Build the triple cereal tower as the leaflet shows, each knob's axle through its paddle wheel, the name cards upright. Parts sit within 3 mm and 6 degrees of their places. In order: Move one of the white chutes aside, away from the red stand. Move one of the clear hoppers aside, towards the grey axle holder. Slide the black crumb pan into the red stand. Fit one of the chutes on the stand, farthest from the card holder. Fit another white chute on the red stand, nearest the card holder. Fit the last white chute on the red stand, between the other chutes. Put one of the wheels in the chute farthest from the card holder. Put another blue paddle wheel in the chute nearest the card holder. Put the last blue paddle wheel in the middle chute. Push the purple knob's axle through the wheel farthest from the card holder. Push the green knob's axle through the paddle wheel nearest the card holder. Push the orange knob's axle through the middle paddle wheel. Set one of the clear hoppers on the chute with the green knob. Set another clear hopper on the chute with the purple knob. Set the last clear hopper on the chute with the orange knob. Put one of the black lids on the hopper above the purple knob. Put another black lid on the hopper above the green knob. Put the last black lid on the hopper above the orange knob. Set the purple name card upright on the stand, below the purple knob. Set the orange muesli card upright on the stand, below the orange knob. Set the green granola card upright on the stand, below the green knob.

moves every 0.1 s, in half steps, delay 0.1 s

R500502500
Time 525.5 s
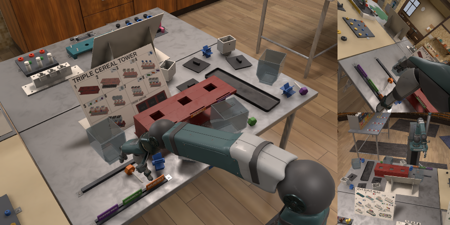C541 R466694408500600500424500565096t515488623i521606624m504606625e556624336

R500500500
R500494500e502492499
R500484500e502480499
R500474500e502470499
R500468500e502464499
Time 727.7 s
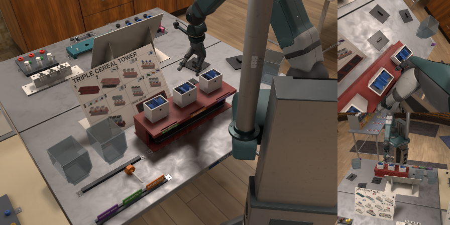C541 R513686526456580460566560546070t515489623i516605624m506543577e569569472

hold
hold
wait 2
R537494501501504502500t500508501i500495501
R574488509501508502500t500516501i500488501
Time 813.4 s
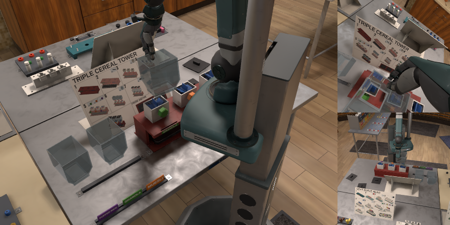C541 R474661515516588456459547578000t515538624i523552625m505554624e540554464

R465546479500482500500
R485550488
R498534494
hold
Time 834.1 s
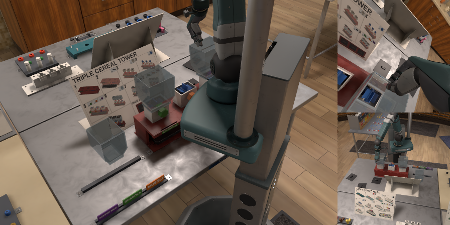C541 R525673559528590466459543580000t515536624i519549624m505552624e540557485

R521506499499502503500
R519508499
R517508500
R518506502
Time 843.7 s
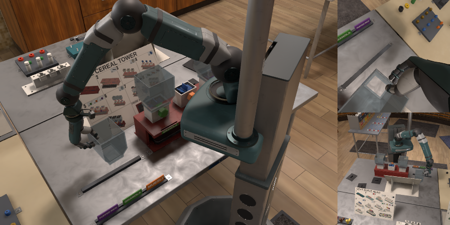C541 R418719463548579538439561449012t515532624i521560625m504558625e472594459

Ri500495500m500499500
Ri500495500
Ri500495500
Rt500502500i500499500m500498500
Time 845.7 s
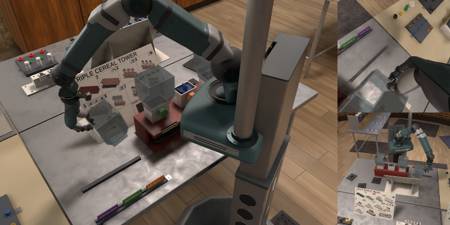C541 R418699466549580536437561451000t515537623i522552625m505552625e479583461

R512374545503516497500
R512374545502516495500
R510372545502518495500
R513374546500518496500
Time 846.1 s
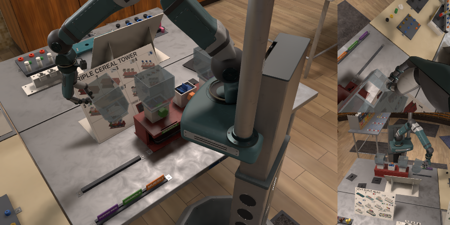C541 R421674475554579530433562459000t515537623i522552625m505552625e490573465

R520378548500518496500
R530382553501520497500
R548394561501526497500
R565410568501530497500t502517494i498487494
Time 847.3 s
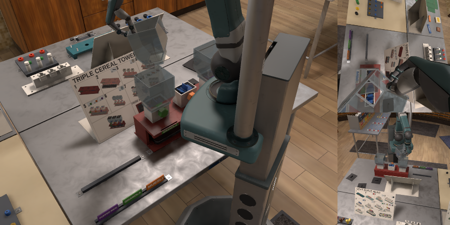C541 R462634514561579491422562509000t516537623i523551625m505552625e529555469

R589510557503538503500
R584516554503538503500
R581524551503540503500
R576530549504540505500
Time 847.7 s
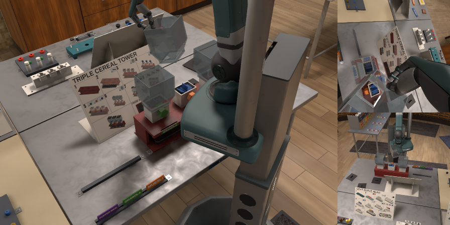C541 R479636525555581477426559532000t516537623i523551625m505552625e537554467

R571542542507538506500
R565554538507538506500
R559572532509536507500
R550588526510536509500
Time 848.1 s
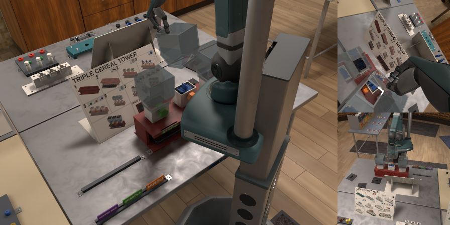C541 R491645532544584467436555554000t516537623i523551625m505552625e540554466

R541600519510530509500
R532602512509522507500
R522590507507512506500
R514568503
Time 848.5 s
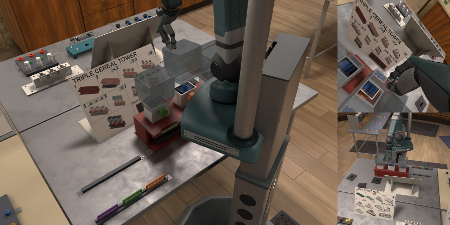C541 R497665535533588465445548569000t516537623i523551625m505552625e539554469

R510538503
hold
hold
R509500501498500501500
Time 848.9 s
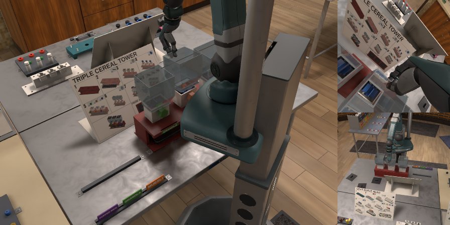C541 R497672536532588466445547570000t516537623i523551625m505552625e537555474

hold
hold
hold
hold
R510504505498502501500
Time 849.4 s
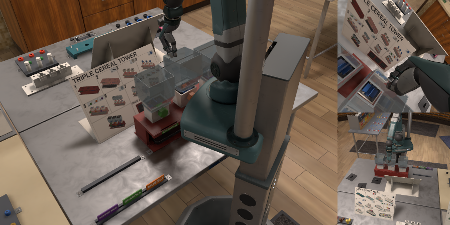C541 R497672536532588466445547570000t516537623i523551625m505552625e536555474

R512508508
R511510507499502503500
R508508505
R509508501
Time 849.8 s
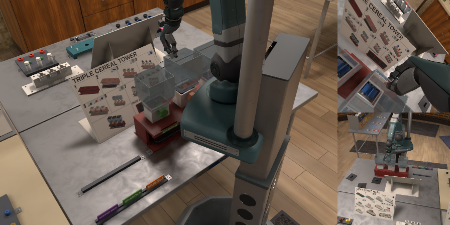C541 R498673537531588465446547570000t516537623i523551625m505552625e536555475

R509506501
R508504499
R508502497t502516494i497486494
R507502495
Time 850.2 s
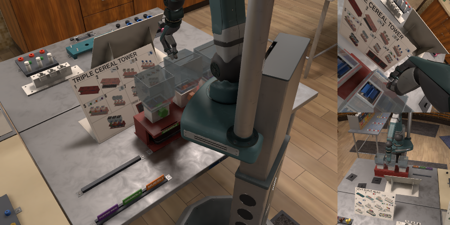C541 R498674536531588465446547570000t516537623i523551625m505552625e536556476

R507502495
R508504497
R510506498
R513504495503500503500
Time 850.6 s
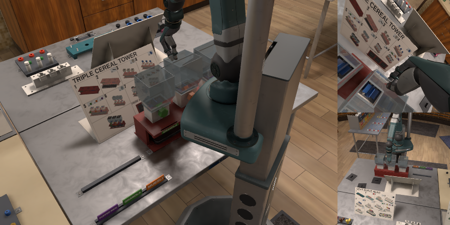C541 R498675535531588465446547570000t516537623i523551625m505552625e536555476

R516500492509500507500
R517498487512500508500
R519498489512500508500
R515498494
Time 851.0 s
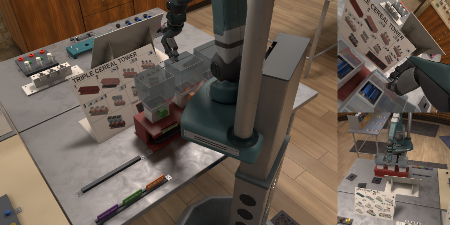C541 R499675533528592471445540573000t516537623i523551625m505552625e538555472

hold
hold
hold
hold
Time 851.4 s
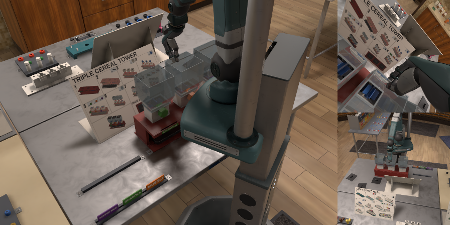C541 R499675533526593473444537574000t516537623i523551625m505552625e539554469

R513502501501500502500t502513496i498489495m500495498
Rt501504499i499496499m500498500
R512500504t500499500i500501500m500501500
Rt500497500i500503500m500503500
Rt500496499i500505499m500505499
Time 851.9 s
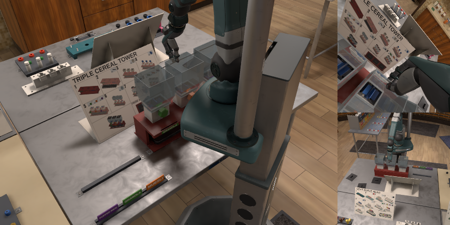C541 R499675533526593474444537575002t516535624i523552625m505553625e539554469

Rt500491500i501514500m500512500
Ri499512500
Rt499497501i499508501
R511498502i498502500
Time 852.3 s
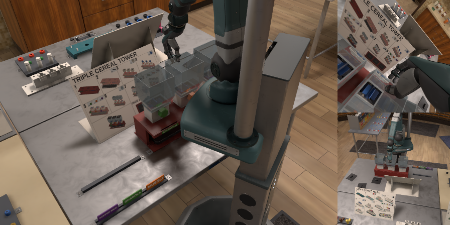C541 R499675533526593474444537575021t516528624i523563625m505563625e539554469

R511482502
R511466502
R511456502
R512452504
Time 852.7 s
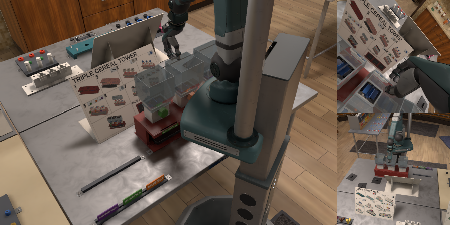C541 R499672533526593474444537575022t515528624i521565625m505565625e541554467

R510450505
R510452505
R511470502
R512488504
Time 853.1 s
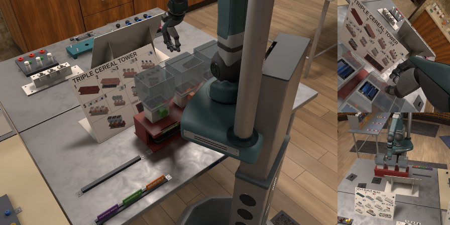C541 R499662533526593474444537575022t515528624i521565625m505565625e544554460

hold
hold
hold
hold
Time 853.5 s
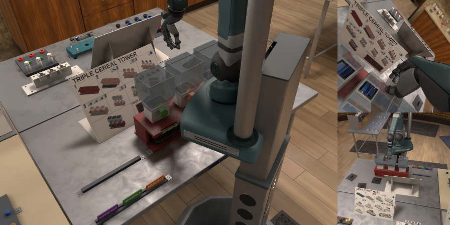C541 R499660533526593474444537575022t515528624i521565625m505565625e545554459

Rt500499500i500502501m499499500
Rt500491502i499512503m500493496
R511500502t500476502i497526502m501479476
Rt500466499i495532498m502479459
Rt500469497i495527496m502488462
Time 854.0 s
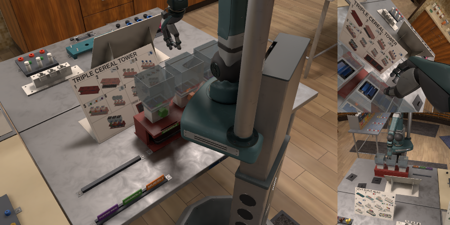C541 R499660533526593474444537575033t515518626i520579628m504555617e545554459

Rm501500476
Rm500501489
Rm500500495
hold
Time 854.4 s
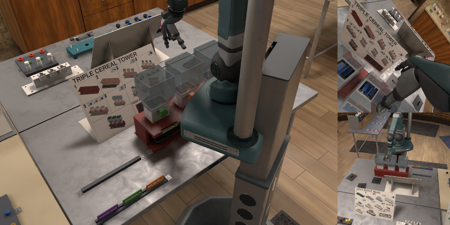C541 R499660533526593474444537575071t515488623i515605624m506544577e545554459

Rm500500499
R512502508496504501500t500516502i500489502
R513506517492516501500
R512510527488530502500t500514501i500485501
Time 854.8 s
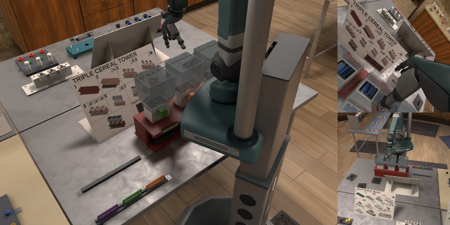C541 R499660533526592472446538575060t515496625i515599625m506544575e544554460

R514512538484542502500t500509500i500489500
R517516545479552501500t500509499i500490499
R518520549478558499500t500510500i500490500
R517526547478560499500t500510500i500488500
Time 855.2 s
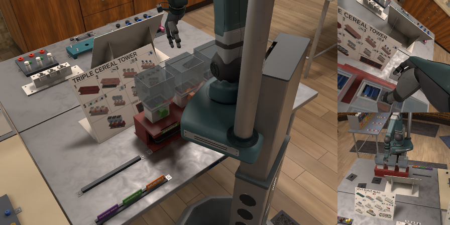C541 R499663540514588454472548583039t515510625i515584625m506544575e540554469

R518530542480562497500t500510500i500488500
R519534540480562497500t500509500i500495500
R520536537481562494500t500507500i500495500
R519540534480562492500t500503500i500496500
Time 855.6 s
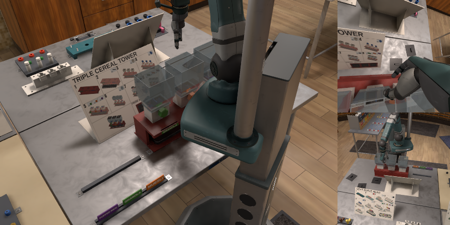C541 R501669548493580440511560579022t515521625i515573625m506544575e535558484

R520544531482562492500t500501499
R519546527483560489500t501509498i501491498m500500498
R520548525483560487500t500501500i500499500m500500499
R520548525482562485500
